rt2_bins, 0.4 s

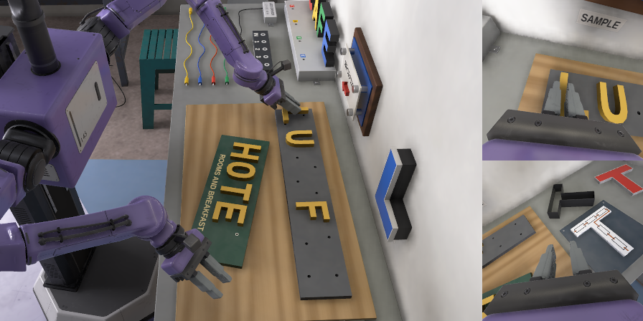R 543 -380 154, 72 -22 -66, -30 -96 0, 29. L 649 315 58, 72 15 -68, 20 -98 0, 13. Camera 658 -856 1063, -10 67 -73, 99 16 1

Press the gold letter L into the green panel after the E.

0 128 128 128 128 128 128 174 111 71 141 128 128 121 255
